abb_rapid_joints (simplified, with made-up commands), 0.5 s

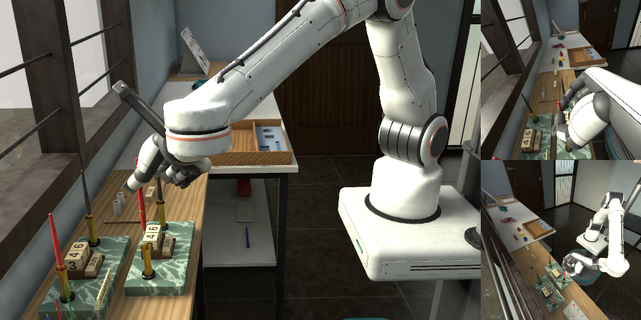R joints -38 25 93 -85 104 144, 638 161 238, 63 -23 -74, -31 -95 3, 0, tips 24 53 154, 27 77 157, 9 64 89, -14 60 79, -31 60 72. Torso joints 478. Base. Camera 458 903 592, -2 -92 -39, -100 2 -1
MoveAbsJ [-38.4,24.7,93.5,-84.8,103.6,144.5], v10, fine, tool0;
g_MoveTo 0.0;
Set_thumb [24.5,53.2,154.4];
Set_index [26.7,76.5,156.9];
Set_middle [9.1,64.2,89.4];
Set_ring [-14.0,60.0,79.4];
Set_little [-31.2,59.7,72.0];
Set_torso [478.3];
Set_base [0.0,0.0,0.0];

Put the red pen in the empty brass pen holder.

MoveAbsJ [-38.7,25.2,95.0,-83.8,101.1,146.8], v40, fine, tool0;
Set_thumb [25.4,58.6,152.3];
Set_index [27.6,71.4,154.4];
Set_middle [9.1,64.3,89.5];
Set_ring [-14.2,60.3,79.3];
Set_little [-30.7,59.7,71.9];
